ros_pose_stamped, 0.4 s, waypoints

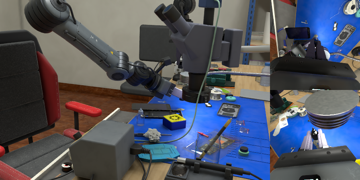R 413 102 815, 42 78 -46, 88 -48 0, 22. L 381 139 931, 0 0 -100, 90 43 0, 9. Base. Camera 946 -873 1160, -59 76 -29, 79 62 2
right_pose: {position: {x: 0.4127, y: 0.1020, z: 0.8155}, orientation: {x: -0.734, y: -0.436, z: -0.447, w: 0.266}}
right_gripper: {position: 0.0221}
left_pose: {position: {x: 0.3814, y: 0.1385, z: 0.9313}, orientation: {x: -0.532, y: -0.847, z: 0.000, w: 0.001}}
left_gripper: {position: 0.0086}
base: {forward: 0.0000, left: 0.0000, turn_left: 0.000}

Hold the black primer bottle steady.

right_pose: {position: {x: 0.3800, y: 0.1343, z: 0.8372}, orientation: {x: -0.733, y: -0.438, z: -0.447, w: 0.269}}
right_gripper: {position: 0.0000}
left_pose: {position: {x: 0.3819, y: 0.1387, z: 0.9049}, orientation: {x: -0.533, y: -0.846, z: -0.001, w: 0.001}}
left_gripper: {position: 0.0000}
base: {forward: 0.0002, left: 0.0000, turn_left: -0.001}
